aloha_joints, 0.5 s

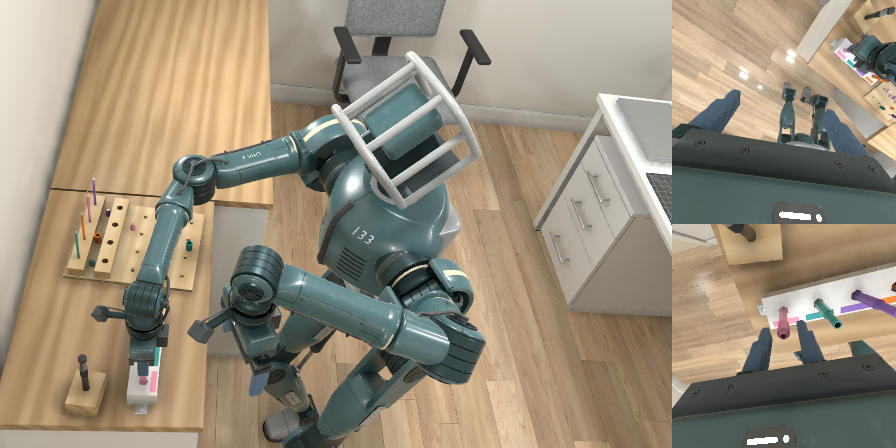R joints 86 3 -93 62 -92 85 -100, 531 21 119, 1 0 -100, -35 -94 0, 34. L joints 148 39 -125 83 -49 102 -145, 440 254 450, 0 0 -100, 0 -100 0, 110. Torso joints 401. Base. Camera 734 791 1428, -41 -55 -72, -89 42 19
[2.583, 0.674, -2.179, 1.457, -0.853, 1.778, -2.524, 1.00, 1.500, 0.055, -1.623, 1.085, -1.611, 1.484, -1.748, 0.31, 0.401, 0.000, 0.000, 0.000]

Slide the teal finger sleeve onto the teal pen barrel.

[2.583, 0.673, -2.179, 1.457, -0.853, 1.778, -2.523, 1.00, 1.583, 0.251, -1.578, 1.379, -1.565, 1.562, -1.642, 0.31, 0.401, 0.000, 0.000, 0.000]
